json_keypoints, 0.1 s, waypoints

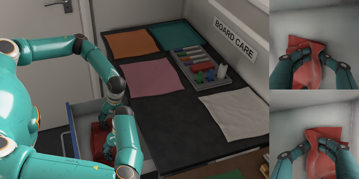R 419 -82 700, -19 0 -98, -97 12 19, 22, tips 0 -20 145, 12 19 146, -12 19 146. L 437 80 700, -19 0 -98, 98 -6 -19, 21, tips 0 20 145, 12 -19 146, -12 -18 146. Base. Camera 323 -682 1622, 21 70 -68, 95 -30 -1
{"right": {"points": [441.5, -82.8, 817.8, 439.1, -84.8, 696.0, 398.5, -79.8, 703.9], "thumb": [0.0, -19.8, 144.6], "index": [11.5, 19.2, 146.1], "middle": [-11.5, 18.9, 145.8]}, "left": {"points": [459.3, 80.8, 817.9, 456.6, 79.0, 696.2, 416.5, 81.6, 703.9], "thumb": [0.0, 19.5, 144.8], "index": [11.5, -18.5, 145.8], "middle": [-11.5, -18.4, 146.0]}, "base": [0.0, 0.0, 0.000]}

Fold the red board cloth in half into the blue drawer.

{"right": {"points": [442.0, -83.6, 817.8, 439.9, -85.3, 695.9, 397.4, -80.1, 704.3], "thumb": [0.0, -21.0, 144.9], "index": [11.5, 19.4, 146.4], "middle": [-11.5, 20.3, 146.2]}, "left": {"points": [459.0, 80.8, 817.9, 457.7, 78.7, 696.0, 415.1, 81.5, 704.1], "thumb": [0.0, 20.9, 145.2], "index": [11.5, -19.9, 146.1], "middle": [-11.5, -20.0, 146.3]}}
